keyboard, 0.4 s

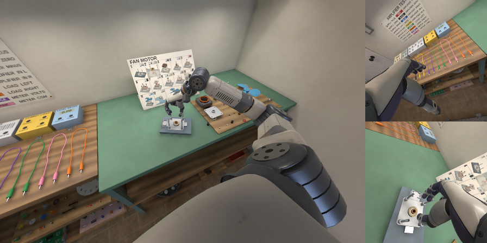R -39 426 460, 0 100 0, -94 0 33, 40, tips 15 19 125, 24 74 126, 6 74 125, -10 40 66, -21 39 60. L -518 226 -49, 0 100 0, 59 0 -81, 96, tips 15 12 123, 21 -106 124, 4 -106 125, -13 -107 122, -28 -104 102. Base. Camera 530, 0 73 69, 100 0 0

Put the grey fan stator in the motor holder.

R> r4
